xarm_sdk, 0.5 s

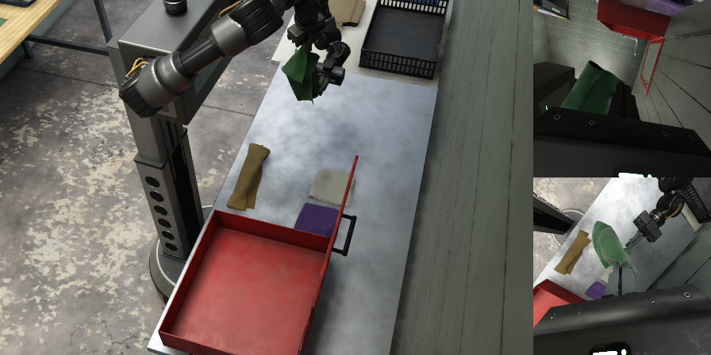R 382 180 475, -4 27 -96, 52 82 21, 2. L 412 247 252, -3 -100 -3, 100 -3 0, 2. Base. Camera 798 -1168 1545, -25 59 -77, 93 36 -3
right.set_servo_cartesian([382.5, 179.5, 475.0, 167.4, -10.2, 149.9])
right.set_gripper_position(18)
left.set_servo_cartesian([411.5, 247.0, 252.0, -177.2, 88.3, 91.2])
left.set_gripper_position(14)
base.move(0.0, 0.0, 0.0)

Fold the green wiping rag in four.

right.set_servo_cartesian([406.6, 172.9, 470.1, 169.7, -13.3, 136.6])
right.set_gripper_position(24)
left.set_servo_cartesian([432.9, 266.3, 256.7, -178.6, 82.5, 93.5])
left.set_gripper_position(20)
